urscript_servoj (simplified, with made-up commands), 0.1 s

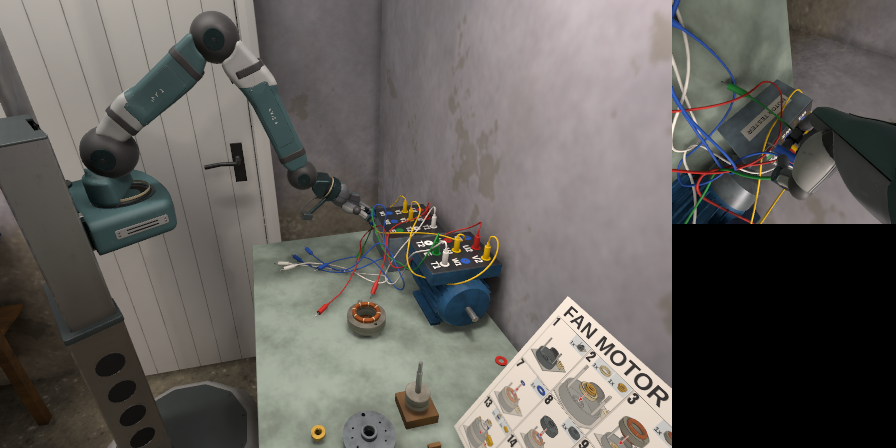R joints 29 44 116 -36 -93, 573 -325 141, 30 -85 -42, 81 46 -37, 1, tips 16 36 106, 18 57 108, 6 45 63. Torso joints 754. Base. Camera -112 -967 657, 56 67 -49, 75 -66 -3
servoj([0.5085, 0.7722, 2.0190, -0.6268, -1.6165])
rq_move(253)
set_thumb([0.016, 0.036, 0.106])
set_index([0.018, 0.057, 0.108])
set_middle([0.006, 0.045, 0.063])
set_torso([0.754])
set_base([0.000, 0.000, 0.0000])

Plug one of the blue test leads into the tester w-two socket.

servoj([0.4938, 0.8342, 1.9934, -0.8314, -1.5672])
rq_move(255)
set_thumb([0.018, 0.045, 0.102])
set_index([0.020, 0.048, 0.103])
set_middle([0.006, 0.046, 0.063])
